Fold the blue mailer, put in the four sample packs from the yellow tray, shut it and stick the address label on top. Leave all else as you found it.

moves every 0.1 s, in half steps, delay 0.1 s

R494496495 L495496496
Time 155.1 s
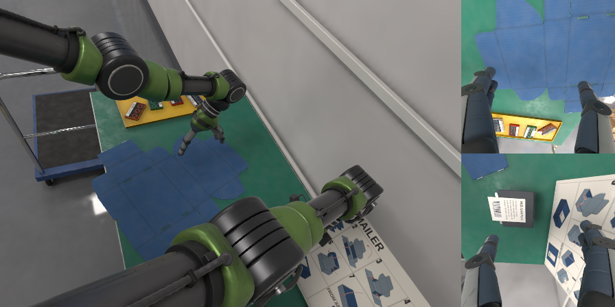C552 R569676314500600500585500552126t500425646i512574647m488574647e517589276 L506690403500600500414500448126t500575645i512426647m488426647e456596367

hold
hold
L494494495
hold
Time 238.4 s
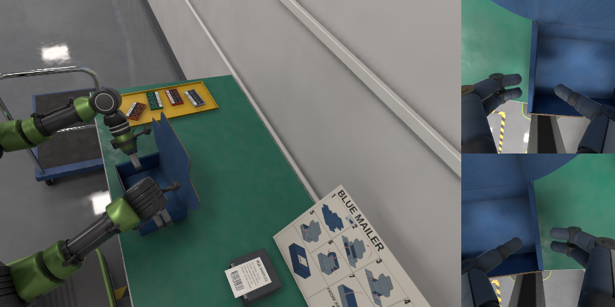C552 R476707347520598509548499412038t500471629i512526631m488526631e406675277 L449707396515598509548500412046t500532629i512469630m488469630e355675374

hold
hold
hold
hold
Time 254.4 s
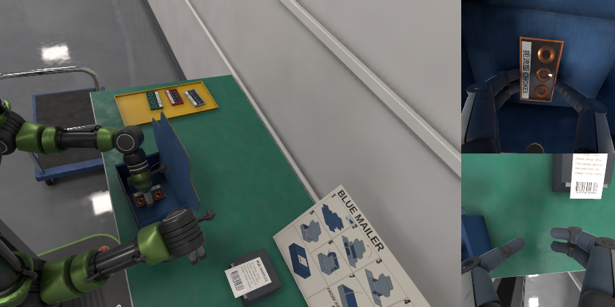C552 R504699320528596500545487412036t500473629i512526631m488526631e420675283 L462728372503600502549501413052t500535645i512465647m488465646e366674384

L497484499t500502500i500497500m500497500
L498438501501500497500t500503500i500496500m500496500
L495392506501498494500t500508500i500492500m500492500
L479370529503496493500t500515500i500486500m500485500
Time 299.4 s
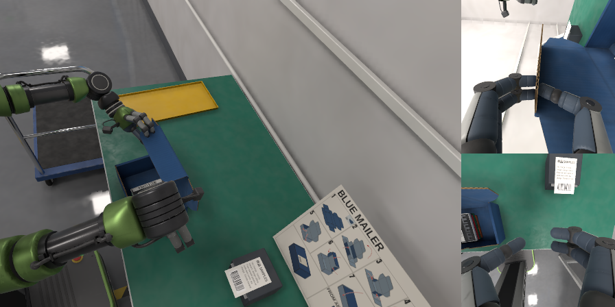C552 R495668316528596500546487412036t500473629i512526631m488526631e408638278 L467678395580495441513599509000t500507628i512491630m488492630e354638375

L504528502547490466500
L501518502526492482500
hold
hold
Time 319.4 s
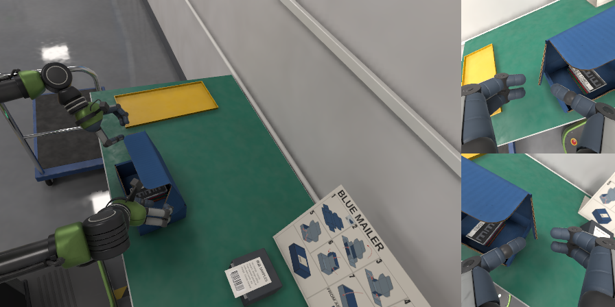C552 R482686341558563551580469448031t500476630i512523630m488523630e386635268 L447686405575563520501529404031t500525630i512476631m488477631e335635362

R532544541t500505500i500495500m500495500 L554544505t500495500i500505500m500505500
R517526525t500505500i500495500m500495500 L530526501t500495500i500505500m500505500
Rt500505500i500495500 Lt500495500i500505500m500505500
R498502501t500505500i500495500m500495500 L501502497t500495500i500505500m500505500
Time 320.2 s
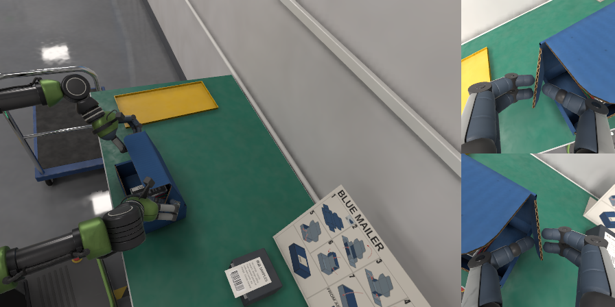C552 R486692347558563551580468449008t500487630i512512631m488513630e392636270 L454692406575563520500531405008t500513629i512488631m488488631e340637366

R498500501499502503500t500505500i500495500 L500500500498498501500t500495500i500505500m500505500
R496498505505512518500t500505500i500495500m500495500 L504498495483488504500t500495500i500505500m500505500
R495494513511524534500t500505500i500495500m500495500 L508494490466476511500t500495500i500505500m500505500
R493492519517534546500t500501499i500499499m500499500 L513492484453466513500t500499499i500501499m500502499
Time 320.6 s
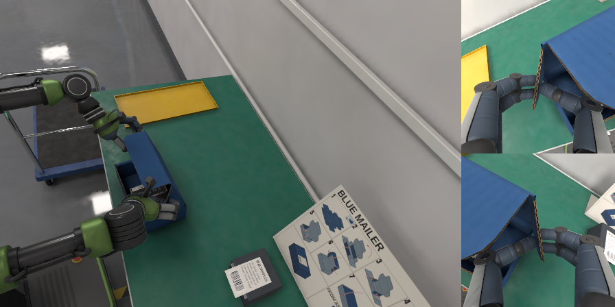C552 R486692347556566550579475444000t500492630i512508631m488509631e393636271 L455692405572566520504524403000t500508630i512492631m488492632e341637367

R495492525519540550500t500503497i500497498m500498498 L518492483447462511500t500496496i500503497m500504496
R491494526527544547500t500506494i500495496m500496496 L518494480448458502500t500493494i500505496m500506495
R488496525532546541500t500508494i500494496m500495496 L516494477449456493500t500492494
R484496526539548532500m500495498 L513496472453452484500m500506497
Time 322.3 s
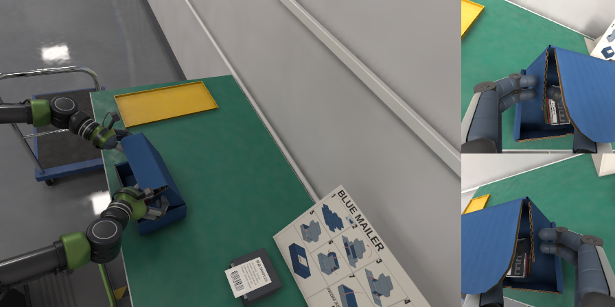C552 R478696352564551558555523420001t500492630i512509630m488509630e385634265 L454696397583551522538477411001t500509630i512491630m488491630e332635363

R473546482525496447500 L470546484531504450500
R477548484525496447500 L474548486531506450500
R481550486525496447500 L476550490531504450500
R483548490524496450500 L481548493532504454500
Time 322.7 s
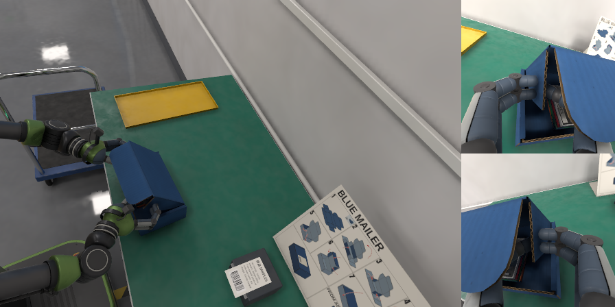C552 R473704349573520565563516424001t500492630i512509630m488509630e390636268 L449703394595519526530483406001t500509630i512491630m488491630e337636365

R490532492517498462500 L487534495524502467500
hold
R496502498 Li500506498
hold
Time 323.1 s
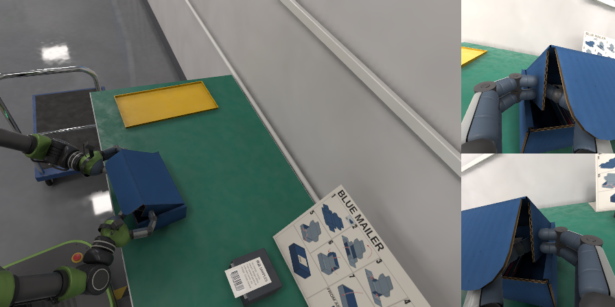C552 R472708348575503566566511425000t500492630i512509630m488509630e399637273 L448708394596503527528489405000t500509630i512492630m488491630e346637370

hold
hold
L498500497501504497500t500495497i500503499m500503499
L495500496t500501500i500501500m500501500
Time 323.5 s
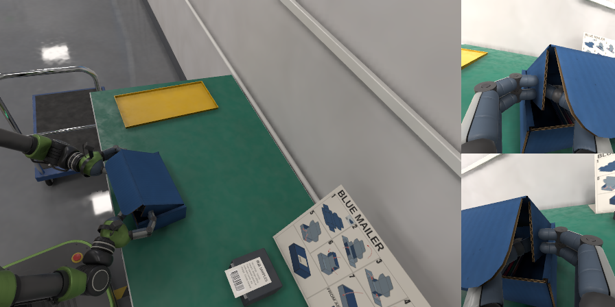C552 R472708348575503566566511425000t500491630i512509630m488509630e399637273 L448707394596503527527489404000t500509630i512492630m488491630e346637370

L492500496501506497500t500502500i500499500m500499500
L488498493500510500500t500503500i500497500m500497500
L467490491498520501500t500503499i500496499m500496499
L448482492496532505500t500508499i500492499m500492499
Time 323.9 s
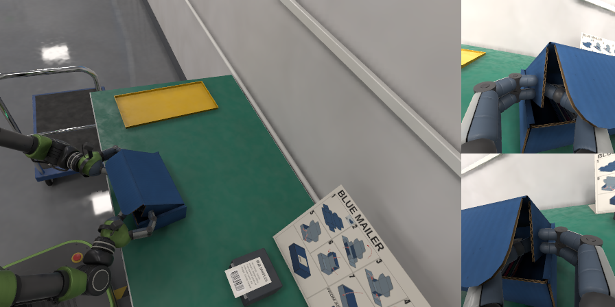C552 R472707348575503566566511425000t500491630i512509630m488509630e399637273 L447708393597502523524489403005t500512630i512490631m488489631e346637370

L436472509493542514500t500515500i500485500m500483499
L438464533492544524500t500514500i500485501m500484500
L445458554491544533500t500511500m500490500
L451456563493542539500t500507499m500497500
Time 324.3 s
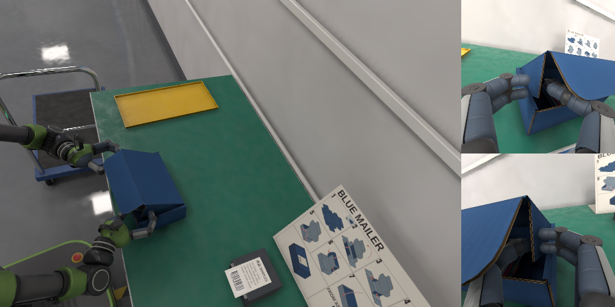C552 R472707348575502566566511425000t500491630i512509630m488509630e399637273 L437702396599513499501486401036t500527630i512475631m488472631e345637364

Rt500509494i500494498 L465452545498530543500t500504500
L481448522509520545500t500501500
R497500499 L496444501517510546500t500499500
L503442491525508548500
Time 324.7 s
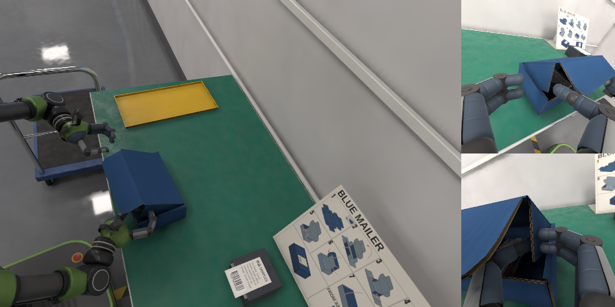C552 R472707348575502566566511425000t500492630i512509630m488509630e399637273 L432695401592537486490486401040t500530629i512473631m488472630e344636361

L507442486531508549500
L511446481537512547500t500499500
L515452473540516545500
L522460461545522542500
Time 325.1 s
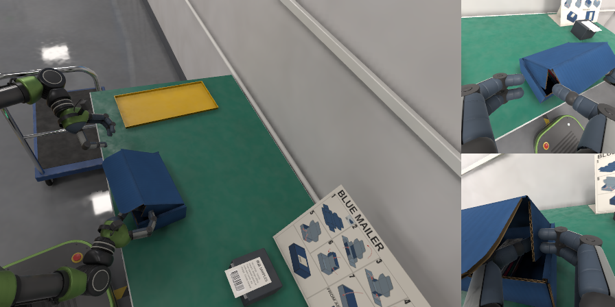C552 R472707348575502566566511425000t500491630i512509631m488509630e399637273 L434687398577563490486502401039t500529629i512473631m488472630e338635357

L531474445549530537500
L541488431553540532500
L547498420555546528500
L551502415557550527500
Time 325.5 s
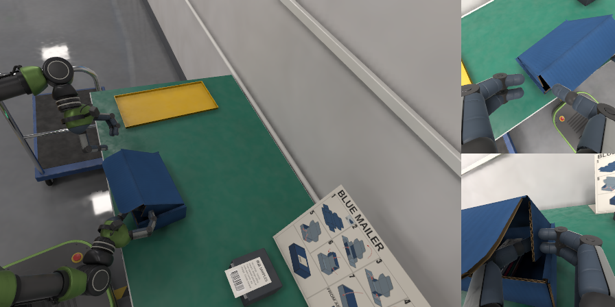C552 R472707348575502566566511425000t500492630i512509631m488509630e399637274 L439685388562579498465525410039t500529629i512473631m488472630e335636365

L550504410559552530500
L550504410562552531500
L552506409565552536500
L550506413564550537500
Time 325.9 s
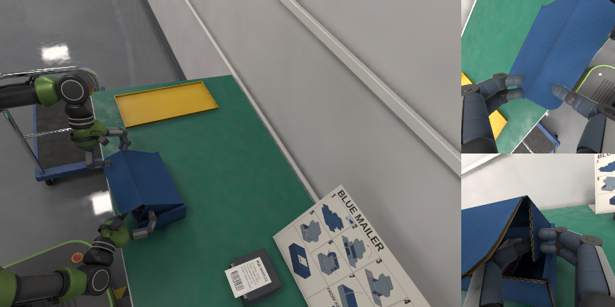C552 R472707348575502566566511425000t500492630i512509631m488509630e399637273 L447686374549587510436543436039t500529629i512473631m488472630e346637373

L536502435546536529500
L519500463526520516500
hold
hold
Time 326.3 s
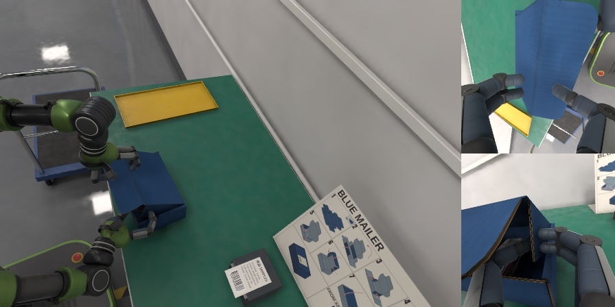C552 R472708348575503566566511425000t500491630i512509630m488509630e399637273 L452687366540589522422546457039t500529629i512473631m488472630e358638373

hold
L498498501500500500500
hold
hold
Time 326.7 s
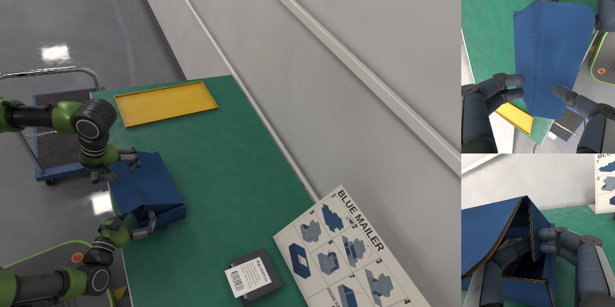C552 R472707348575502566566511425000t500491630i512509631m488509630e399637273 L452687367540589522422546457039t500529629i512473631m488472630e358637373

L497500499
hold
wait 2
L496500501
hold
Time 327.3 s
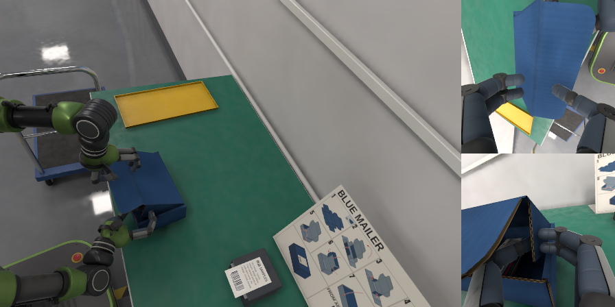C552 R472707348575502566566511425000t500491630i512509631m488509630e399637273 L452687367540589522422546457039t500529629i512473631m488472630e358637373

hold
hold
L505508504498500504500
L510520508497500507500
L518530512494500509500
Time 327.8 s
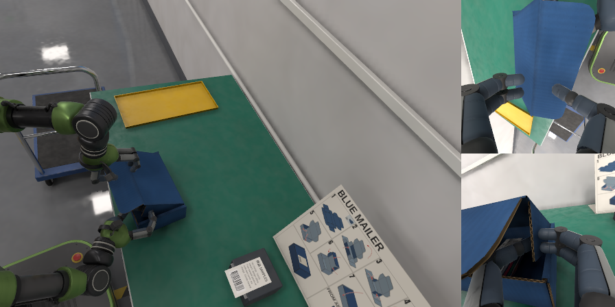C552 R472707348575502566566511425000t500491630i512509631m488509630e399637273 L452688367539589521422545457039t500529629i512473631m488472630e359637373

L518532512494500509500
L513522508
L505512504498500504500
hold
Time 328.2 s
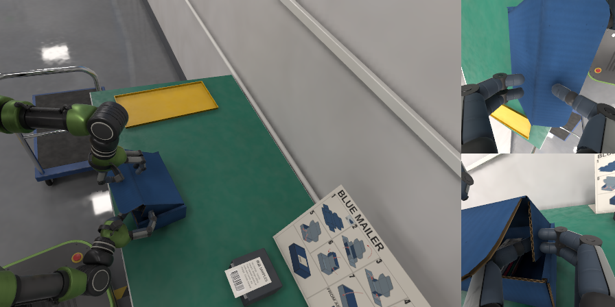C552 R472708348575503566566511425000t500491630i512509631m488509630e399637273 L455693368535592519419540456039t500529629i512473631m488472630e363637373

hold
hold
R496498501500498500500t500507495i500496498m500496498
R493498500502496499500t500502498i500498499m500498499
R492498498502494499500t500499500i500501500m500501500
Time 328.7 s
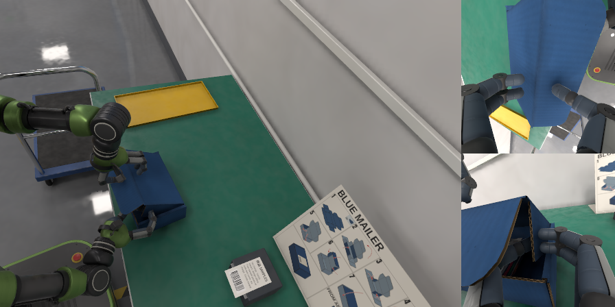C552 R472708348575503567566511426001t500491630i512509631m488509630e399637273 L455693368534592519419539456039t500529629i512473631m488472630e364637373

R487498495502490499500t500498500i500502500m500502500
R474492479499480503500t500497500i500503500m500503500
R463484460497468507500t500495500i500504500m500504500 Lt500500501
R473472443490460514500t500489500i500509500m500510500
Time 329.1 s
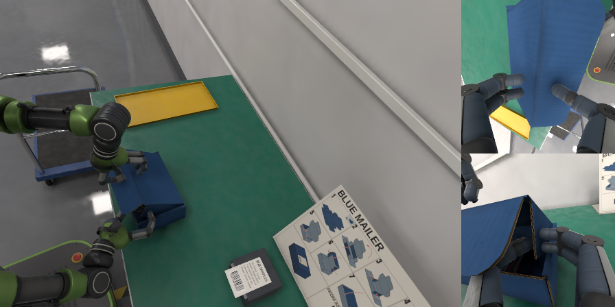C552 R469707346568503573573512432008t500488630i512512631m488514631e397637274 L455693369534592519419539456039t500528629i512473631m488472630e364637373

R494462431485456520500m500511499
R517458426476456526500m500506500
R529458425475458527500t500496499m500501500 L499506503
R524470443479470522500 L502520503501500497500t500502501
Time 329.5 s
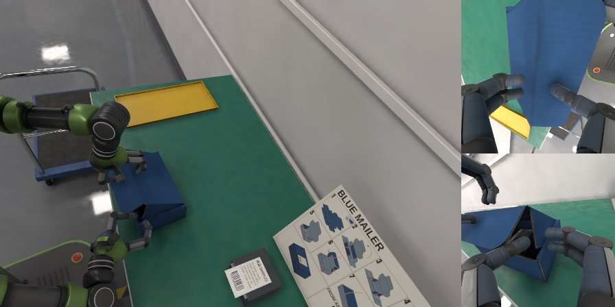C552 R469701335547518586585515450025t500479630i512519631m488522630e393637277 L454693368534592519419539456038t500528630i512473631m488472630e364637373

Rt500500499 L505530504504500495500
Rt500501500m500499500 L509540506505500489500t500502500
L512544507509500484500
L509540506509500482500
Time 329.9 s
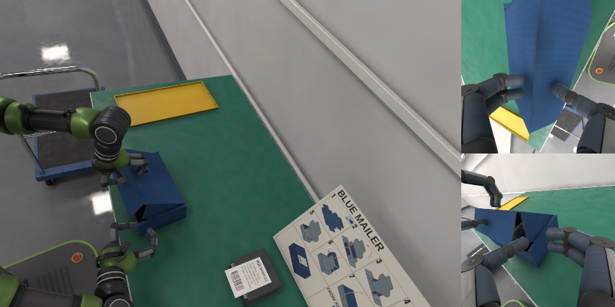C552 R470699331539525588588518456025t500478629i512520631m488520630e394637278 L456698369538590521421543457040t500529630i512473631m488472630e363637373

L505536504511500481500
L497532499509500482500
L493530497509500484500t500499500
L493520497507500488500
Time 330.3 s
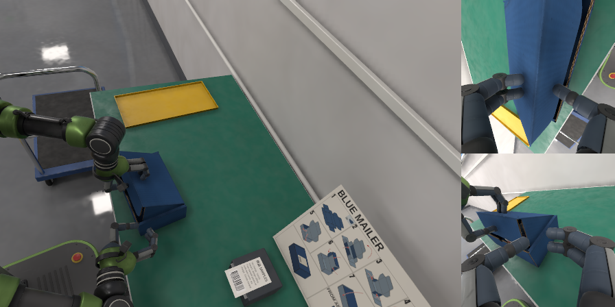C552 R470699331539525588588518456024t500479629i512520631m488520630e394637278 L457703369547585526426553459041t500530629i512472631m488472630e359637373

hold
hold
hold
Lt500499500i500501499m500501500
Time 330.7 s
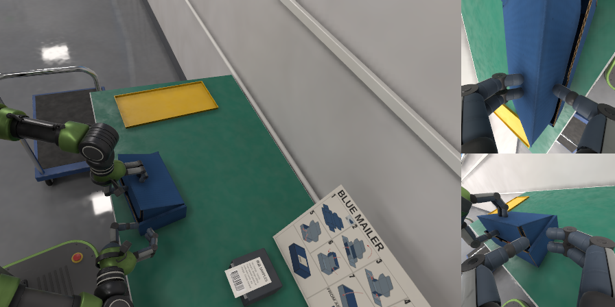C552 R470699331539525588588518456024t500479629i512520631m488520630e394637278 L456705369549583527427556460040t500529629i512472630m488472631e357638373

hold
Lt500498500
hold
Li500502500
hold
hold
Lm500502500
R498500501
hold
Lt500498500
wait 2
L493512497503500493500t500501500i500499500m500499500
L487520495505500489500
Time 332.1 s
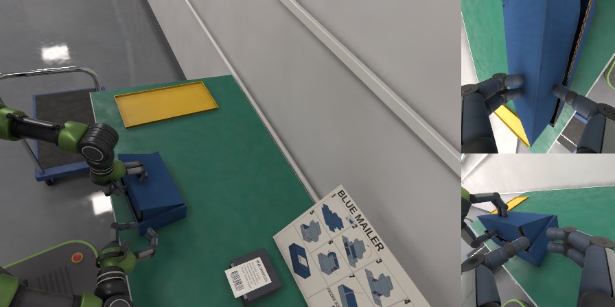C552 R470699331539525588588518456024t500479629i512520631m488520630e395637278 L456705369550582527428557460040t500529630i512472631m488472631e357638373

L480520492500500500500
L480510492493500514500
L480502492485500527500
L481500489482500534500t500501500
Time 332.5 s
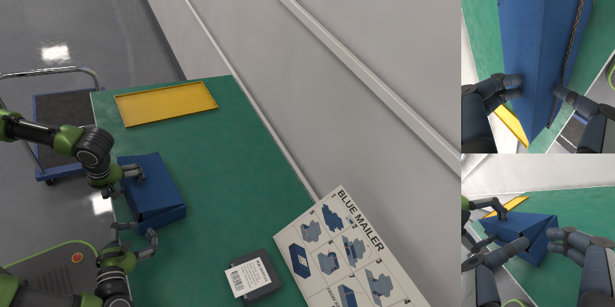C552 R470699331539525588588518456024t500479629i512520631m488520630e395637278 L454707368548583527427555460043t500530630i512470631m488470631e356638373

L478502489479500536500
L479506487479502536500
L475518488481500532500m500502499
L475528488486500526500
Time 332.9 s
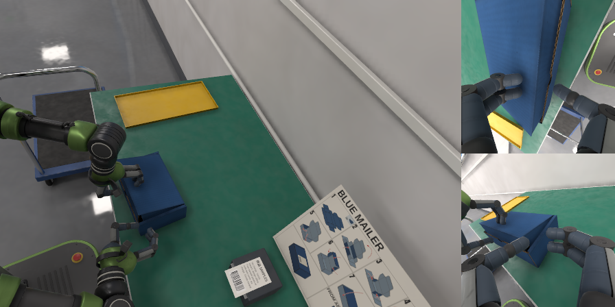C552 R470699331539525588588518456024t500479629i512520631m488520630e395637278 L450709366529595515417533455044t500531630i512470631m488470631e364637373

L479532490491500518500
L486532493
L492528496i500502499
L495526496m500499500
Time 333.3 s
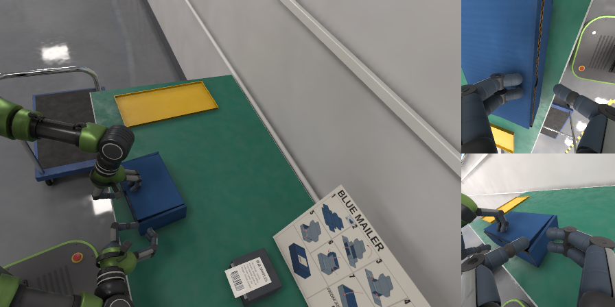C552 R470699331539525588588518456024t500479629i512520631m488520630e394637278 L447713365521597512415524453043t500531630i512470631m488471630e366637373

L496518498
L497506499501500497500i500501500
L498474501505500489500m500500501
L498444501511500481500
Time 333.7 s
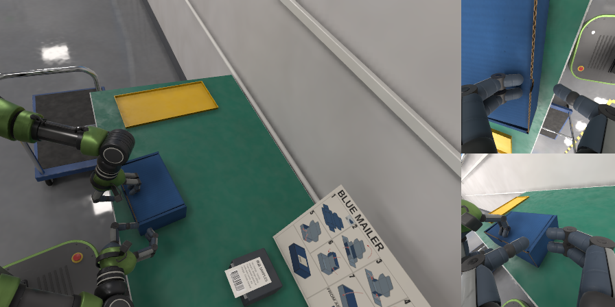C552 R470699331539525588588518456024t500479629i512520631m488520630e394637278 L447716364521597512415524453043t500531630i512471630m488470630e366637373

L500420500514500474500i500499501
L498416501515500473500
L498436501513500479500
L498464501507500488500
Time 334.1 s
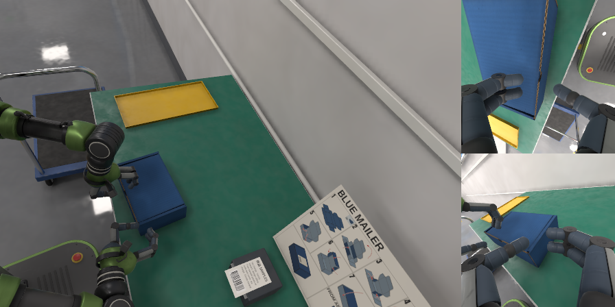C552 R470699331539525588588518456024t500479629i512520631m488520630e394637278 L448704365534592518419539456043t500531630i512471631m488470631e357638373

hold
hold
hold
hold
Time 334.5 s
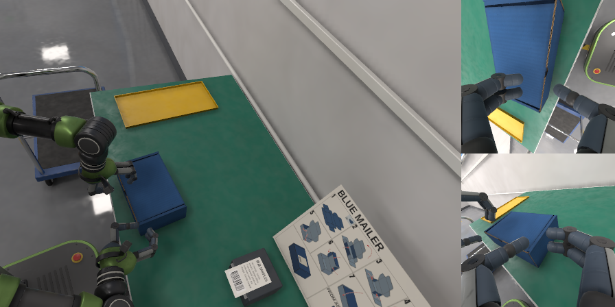C552 R470699331539525588588518456024t500479629i512520631m488520630e395637278 L448701365537591520420542456043t500531630i512471631m488470631e356638373

hold
Rt500498503i500502502m500502503
Rt500486512i500513511m500513511
Rt500467518i500533517m500533517
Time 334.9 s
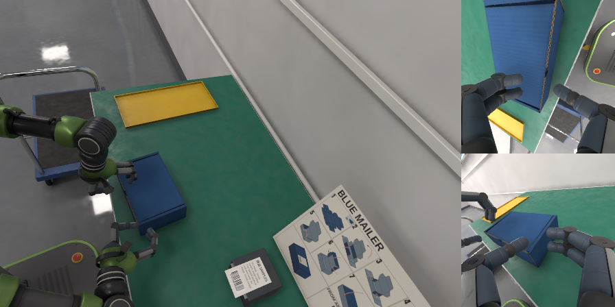C552 R470699331539525588588518456039t500471637i512527638m488527638e395637278 L448701365537591520420542456043t500531630i512471631m488470631e356638373

Rt500455514i500542514m500541514
Rt500461505i500537506m500537506
Rm500521500
Rt500490498i500513498m500513498
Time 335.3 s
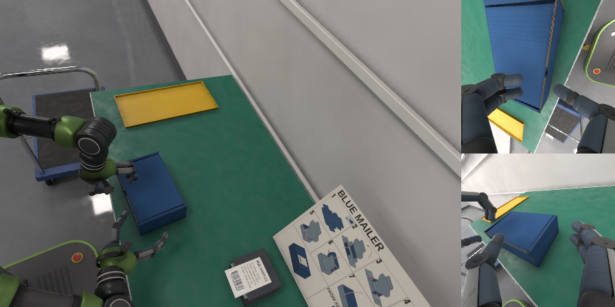C552 R470699331539525588588518456124t500427646i512568648m488568648e395637278 L448701365537591520420542456043t500531630i512471631m488470631e356638373

hold
hold
Lt500497502i500501502m500501502
Lt500483510i500502511m500503511
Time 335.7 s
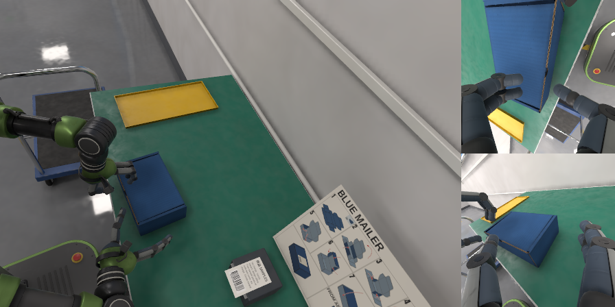C552 R470699331539525588588518456126t500425646i512573647m488574647e395637278 L448701365537591520420542456043t500530630i512471631m488470631e356638373

Lt500466513i500513520m500514520
Lt500451507i500513522m500514521
Lt500444492i500518513m500518513
Li500514504
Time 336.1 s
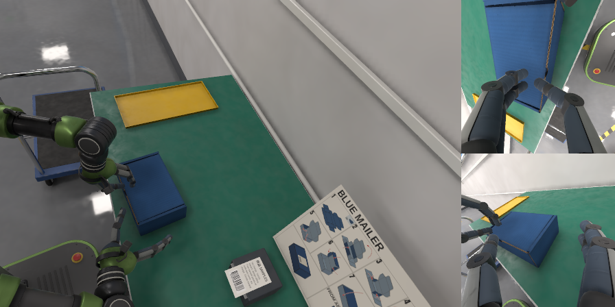C552 R470699331539525588588518456126t500425646i512573647m488574647e395637278 L448701365537591520420542456000t500485643i512479655m488479655e356638373

Lt500477488i500509500m500509501
Lt500484489i500510499m500509499
Lt500487491i500510499m500509499
Rt500508500i500492500m500492500 L499494498t500488491i500509500m500509500
Rt500512500i500489500m500488500 L499488498t500488490i500509500
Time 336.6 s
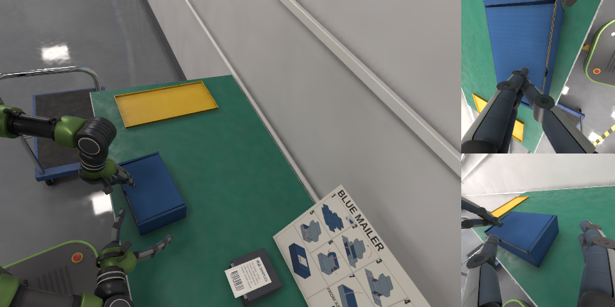C552 R470699331539525588588518456126t500427646i512572647m488572647e395637278 L448701365537591520420542456000t500478643i512475658m488475657e356638373

R509502492493502493500i500489499 L499484498
R529506478478502479500t500510499i500490499m500490499 Lt500486489i500511499m500507500
R547512463465504466500t500510499i500490499m500490499 Lt500484487i500512499m500505500
R561516454456506457500t500511500i500488500m500489500 Lt500484487i500512499m500507499
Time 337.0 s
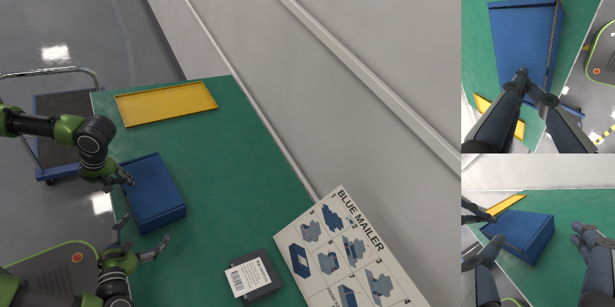C552 R474700328543529586588506454099t500441646i512557646m488557647e394637279 L448699365537591520420542456000t500479643i512476658m488475658e356638373

R564518452454506454500t500511500i500488500m500488500 L498498501t500484486m500508499
R566518451451506453500t500512500i500487500m500488500 Lt500485487m500509499
R565518449450506452500t500511500i500488500m500488500 Lt500486487m500511499
R565516449450506452500t500511500i500488500m500488500 Lt500485487i500512499
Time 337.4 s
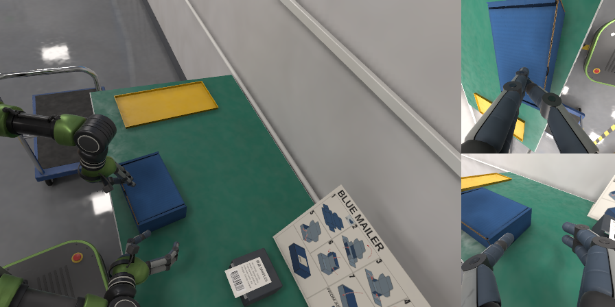C552 R485704320554538575584471454071t500455646i512542646m488543647e394637279 L448699365537591520420542456000t500480642i512477658m488476658e356638373

R563518450451506453500t500512500i500488500m500488500 Lm500509499
R564518452451506453500t500512500i500488500m500488500 Lt500484486i500510499m500507499
R564518452451508453500t500512500i500488500m500488500
R564518452451508453500t500502500i500499500m500499500 Lt500485486i500509499m500504500
